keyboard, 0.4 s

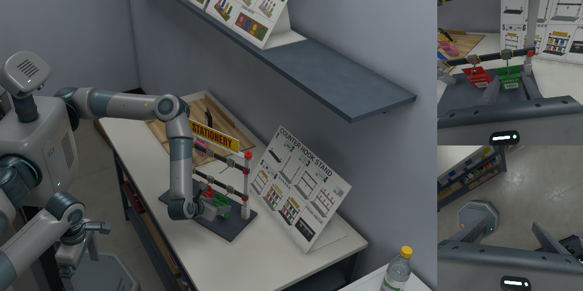R -362 985 722, 0 100 0, -12 0 -99, 128. L 6 1144 1159, 50 57 65, 79 0 -61, 55. Base. Camera 1999, 0 60 80, 100 0 0

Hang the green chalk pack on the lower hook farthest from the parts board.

L> d9 f2 w12 x2
